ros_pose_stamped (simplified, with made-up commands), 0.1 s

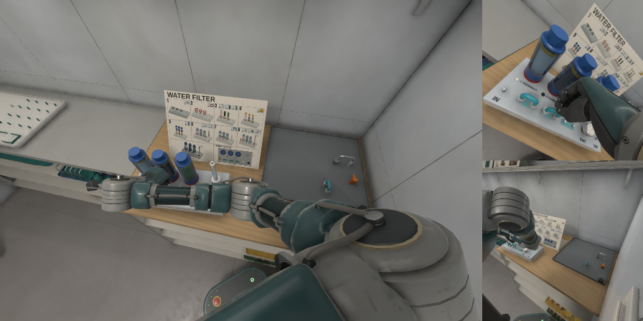R 517 92 120, 2 -1 -100, 81 -59 2, 0, tips 15 42 124, 24 51 125, 6 50 125, -10 41 61, -22 40 55. Base. Head -27 56. Camera 117 -33 738, 50 -25 -83, -45 -89 0
pose: {position: {x: 0.5171, y: 0.0923, z: 0.1198}, orientation: {x: 0.892, y: 0.452, z: 0.004, w: 0.008}}
gripper: {position: 0.0000}
thumb: {thumb_x: 0.0154, thumb_y: 0.0419, thumb_z: 0.1244}
index: {index_x: 0.0236, index_y: 0.0508, index_z: 0.1253}
middle: {middle_x: 0.0060, middle_y: 0.0495, middle_z: 0.1248}
ring: {ring_x: -0.0104, ring_y: 0.0413, ring_z: 0.0613}
little: {little_x: -0.0216, little_y: 0.0401, little_z: 0.0552}
base: {forward: 0.0000, left: 0.0000, turn_left: 0.000}
head: {pan: -0.469, tilt: 0.973}

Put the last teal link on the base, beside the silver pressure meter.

pose: {position: {x: 0.5172, y: 0.0922, z: 0.1224}, orientation: {x: 0.892, y: 0.452, z: 0.004, w: 0.008}}
thumb: {thumb_x: 0.0154, thumb_y: 0.0439, thumb_z: 0.1234}
index: {index_x: 0.0236, index_y: 0.0498, index_z: 0.1253}
middle: {middle_x: 0.0060, middle_y: 0.0505, middle_z: 0.1248}
ring: {ring_x: -0.0105, ring_y: 0.0414, ring_z: 0.0613}
little: {little_x: -0.0214, little_y: 0.0402, little_z: 0.0549}
base: {forward: 0.0001, left: 0.0001, turn_left: 0.000}
head: {pan: -0.468, tilt: 0.972}
